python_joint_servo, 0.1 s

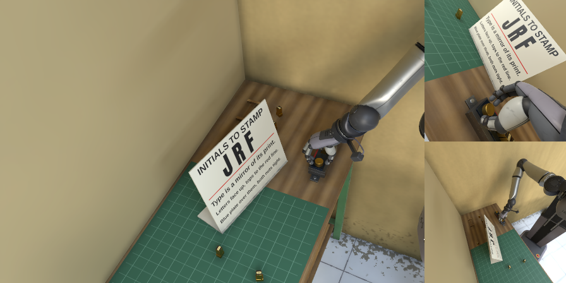R joints 49 110 80 130 6 26 -93, 295 -356 51, 0 0 -100, 99 -12 0, 29, tips 12 18 104, 20 60 105, 5 60 105, -8 34 55. Torso joints 831. Base. Camera 325 428 1023, 22 -64 -74, -98 -18 -13
arm.servo_j([0.851, 1.913, 1.397, 2.274, 0.105, 0.451, -1.630])
arm.gripper.move(0.029)
arm.move_thumb(0.012, 0.018, 0.104)
arm.move_index(0.020, 0.060, 0.105)
arm.move_middle(0.005, 0.060, 0.105)
arm.move_ring(-0.008, 0.034, 0.055)
torso.move(0.831)
base.move(0.000, 0.000, 0.000)

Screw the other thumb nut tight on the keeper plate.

arm.servo_j([0.407, 1.923, 1.785, 2.098, 0.088, -0.073, -1.949])
torso.move(0.828)
